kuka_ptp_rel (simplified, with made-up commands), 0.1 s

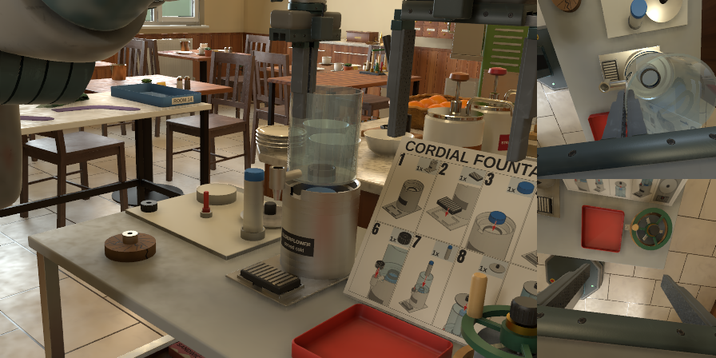R joints -5 119 9 117 118 -80 28, 432 -482 1157, 0 0 -100, 0 -100 0, 128. L joints 99 0 -84 73 -83 98 -17, 620 -107 1111, -1 0 -100, 100 -2 -1, 4. Torso joints 735. Base. Camera -161 -775 1290, 69 66 -28, 70 -72 3

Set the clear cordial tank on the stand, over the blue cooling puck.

L: GRIP(0.4)
